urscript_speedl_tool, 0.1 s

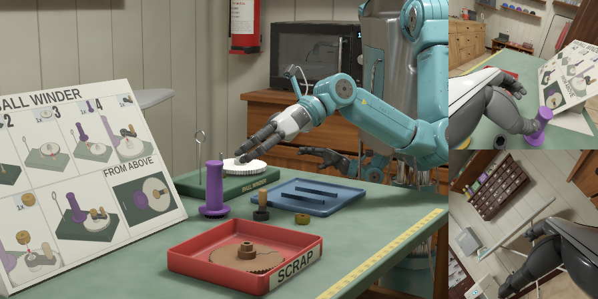R 293 525 2185, -87 -5 -50, -46 -29 84, 96, tips 15 -12 123, 21 106 124, 4 106 125. L 40 282 1251, -82 57 11, 13 0 99, 56, tips 15 -11 124, 21 -83 125, 5 -82 125. Base. Camera 1270, 0 22 98, 100 0 0

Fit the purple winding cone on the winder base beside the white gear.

speedl(in_tool([0.000, 0.000, 0.000, 0.00, 0.00, 0.00]), a=5) # right
rq_move(0) # right
set_thumb([0.000, 0.000, 0.000]) # right
set_index([0.000, 0.000, 0.000]) # right
set_middle([0.000, 0.000, 0.000]) # right
speedl(in_tool([-0.009, 0.002, 0.106, 0.00, 0.00, 0.00]), a=5) # left
rq_move(106) # left
set_thumb([0.000, 0.000, 0.000]) # left
set_index([0.000, 0.000, 0.000]) # left
set_middle([0.000, 0.000, 0.000]) # left
set_base([0.000, 0.000, 0.00])
